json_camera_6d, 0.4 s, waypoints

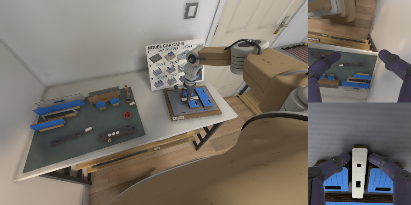R 197 -22 786, 2 62 79, -17 -77 61, 29, tips 0 -23 146, 0 22 147. L -340 161 57, -1 62 78, -87 38 -31, 60, tips 0 39 146, 0 -38 146. Base. Head -31 52. Camera 648, 0 -62 -78
{"right": {"position": [0.197, -0.022, 0.786], "rotation": [-0.986, 0.141, -0.088, -0.166, -0.774, 0.611], "gripper": 0.029, "thumb": [0.000, -0.023, 0.146], "index": [0.000, 0.022, 0.147]}, "left": {"position": [-0.340, 0.161, 0.057], "rotation": [0.485, 0.687, -0.540, -0.874, 0.375, -0.307], "gripper": 0.060, "thumb": [0.000, 0.039, 0.146], "index": [0.000, -0.038, 0.146]}, "base": [0.000, 0.000, 0.000], "head": [-0.549, 0.900]}

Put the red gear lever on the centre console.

{"right": {"position": [0.197, -0.028, 0.779], "rotation": [-0.986, 0.141, -0.088, -0.165, -0.775, 0.610], "gripper": 0.039, "thumb": [0.000, -0.027, 0.146], "index": [0.000, 0.028, 0.147]}, "left": {"position": [-0.340, 0.161, 0.057], "rotation": [0.485, 0.688, -0.540, -0.874, 0.376, -0.307], "gripper": 0.060, "thumb": [0.000, 0.039, 0.146], "index": [0.000, -0.038, 0.146]}, "base": [0.000, 0.000, 0.000], "head": [-0.549, 0.899]}
